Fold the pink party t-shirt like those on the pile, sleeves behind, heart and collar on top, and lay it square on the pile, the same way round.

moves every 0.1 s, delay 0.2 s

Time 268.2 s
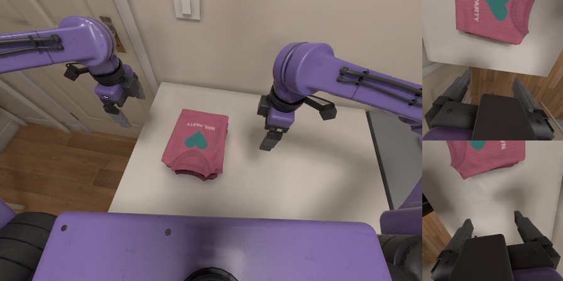C563 R539609310500600500523500597094e617568282 L443609328501600500477500403094e383537274 E502563

hold
hold
hold
hold
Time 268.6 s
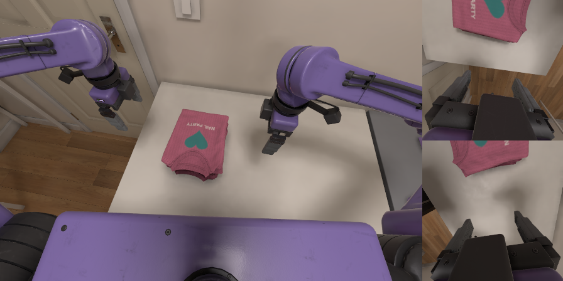C563 R540609307500600500523500597094e618567280 L442609326500600500477500403094e380538271 E502563

hold
hold
hold
hold
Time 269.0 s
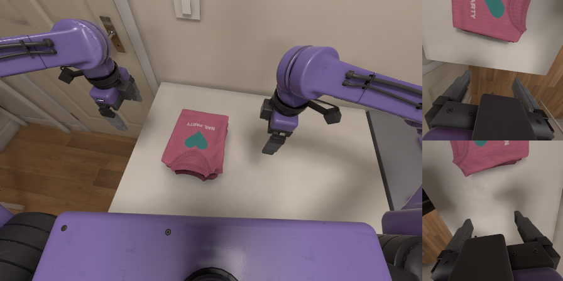C563 R540609308500600500523500597094e618567280 L442609326500600500477500403094e381538271 E502563

hold
hold
hold
hold
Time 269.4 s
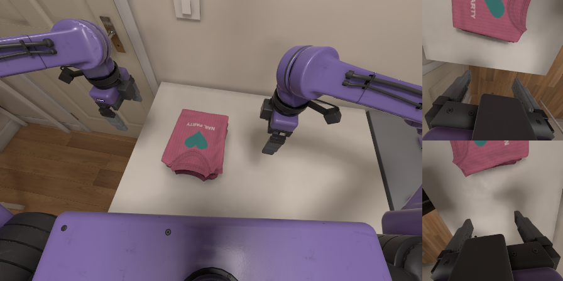C563 R540609308500600500523500597094e618567280 L442609326500600500477500403094e381538271 E502563

done
